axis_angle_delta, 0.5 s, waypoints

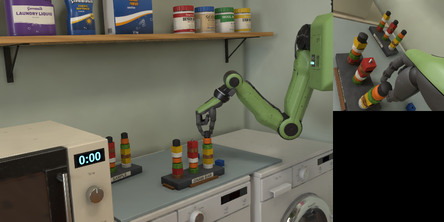R 472 -191 184, 0 0 -100, 99 -16 0, 4, tips 1 33 125, 28 59 126, 7 45 69, -10 42 62. Base. Camera 587 1205 508, 3 -99 -17, -100 -2 -5

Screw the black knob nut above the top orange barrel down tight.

position: 0.0 0.0 0.0; rotation: -0.65 0.48 -0.58 0.1; gripper: 0.0; thumb: 1.6 0.7 -0.3; index: -1.0 -0.6 -0.3; middle: 0.0 0.0 0.0; ring: 0.0 0.0 0.0
base: 0.0 0.0 0.0
